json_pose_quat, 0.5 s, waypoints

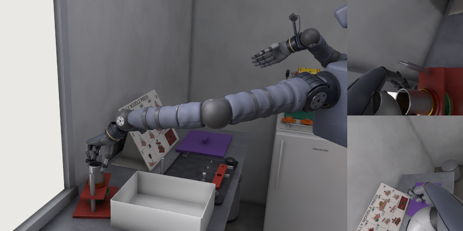R 458 109 504, 38 84 -38, 81 -50 -30, 96, tips 15 -12 123, 21 106 124, 4 106 125, -13 107 122, -28 104 102. L 427 815 145, -10 31 -95, -95 -31 -1, 45, tips 15 -15 124, 24 -75 125, 7 -76 126, -10 -43 56, -22 -42 51. Base. Camera -732 1150 711, 84 -46 -30, -47 -88 4
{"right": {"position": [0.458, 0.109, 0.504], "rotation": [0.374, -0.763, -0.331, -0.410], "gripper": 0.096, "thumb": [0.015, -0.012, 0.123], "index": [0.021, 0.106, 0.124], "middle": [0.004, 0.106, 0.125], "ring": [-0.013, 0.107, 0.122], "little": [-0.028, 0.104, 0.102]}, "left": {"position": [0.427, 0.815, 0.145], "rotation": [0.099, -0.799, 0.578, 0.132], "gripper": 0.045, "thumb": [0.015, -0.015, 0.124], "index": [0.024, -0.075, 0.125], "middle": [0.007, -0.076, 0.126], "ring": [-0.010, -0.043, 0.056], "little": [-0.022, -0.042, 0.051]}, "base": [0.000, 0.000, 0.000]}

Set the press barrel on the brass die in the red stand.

{"right": {"position": [0.458, 0.109, 0.503]}, "left": {"position": [0.428, 0.815, 0.145], "rotation": [0.098, -0.799, 0.578, 0.132], "gripper": 0.065, "thumb": [0.015, -0.006, 0.125], "index": [0.024, -0.086, 0.125], "middle": [0.007, -0.086, 0.126], "ring": [-0.010, -0.042, 0.061], "little": [-0.021, -0.040, 0.055]}}
